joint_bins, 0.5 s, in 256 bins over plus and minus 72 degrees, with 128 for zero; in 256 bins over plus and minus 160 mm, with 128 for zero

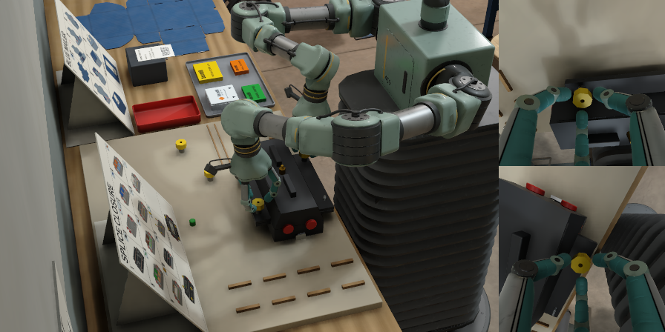R joints 93 11 -88 129 -130 115 86, 335 3 111, 12 0 -99, -99 11 -12, 35, tips 0 -26 146, 22 13 146, -23 13 147. L joints 107 30 -112 92 -99 95 -39, 509 161 112, -11 0 -99, 40 -92 -5, 35, tips 0 26 147, 22 -13 146, -22 -12 146. Torso joints 321. Base. Camera 845 1470 1291, -19 -76 -62, -97 26 -2

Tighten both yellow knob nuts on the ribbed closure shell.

141 127 113 128 142 104 33 44 128 132 128 124 126 128 133 126 128 125 129 134 128 122 133 239 64 128 128 128 128 128 128 128 128 128 128 128 128 128
